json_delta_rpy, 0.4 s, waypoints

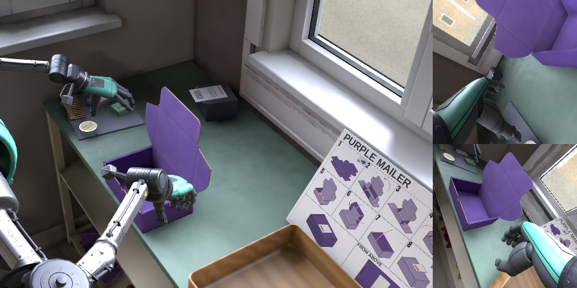R 431 -236 184, 6 -4 -100, 83 56 3, 40, tips 15 19 124, 21 74 125, 4 74 125, -13 75 122, -28 77 109. L 530 294 115, 26 15 -95, -87 46 -17, 96, tips 15 12 123, 21 -105 124, 4 -106 125, -13 -107 122, -27 -101 104. Base. Camera -32 -1057 1141, 45 64 -62, 83 -55 5

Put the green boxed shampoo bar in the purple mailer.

{"right": {"position": {"x": -5.3, "y": -13.3, "z": 6.8}, "rotation": {"roll": 1.5, "pitch": 3.4, "yaw": -4.2}, "thumb": {"thumb_x": 0.1, "thumb_y": 0.1, "thumb_z": 0.0}, "index": {"index_x": 0.0, "index_y": 0.6, "index_z": 0.0}, "middle": {"middle_x": 0.0, "middle_y": -0.4, "middle_z": -0.1}, "little": {"little_x": 0.1, "little_y": -0.4, "little_z": 0.0}}, "left": {"position": {"x": 60.9, "y": 77.6, "z": -22.0}, "rotation": {"roll": -7.6, "pitch": 9.2, "yaw": 22.0}, "thumb": {"thumb_x": -0.1, "thumb_y": 0.2, "thumb_z": 0.5}, "index": {"index_x": -0.2, "index_y": 0.6, "index_z": 0.3}, "middle": {"middle_x": 0.0, "middle_y": -0.2, "middle_z": 0.0}, "ring": {"ring_x": 0.1, "ring_y": 0.6, "ring_z": -0.1}, "little": {"little_x": -0.9, "little_y": -3.2, "little_z": -2.1}}, "base": {"forward": 0.1, "left": 0.0, "turn_left": 0.0}}
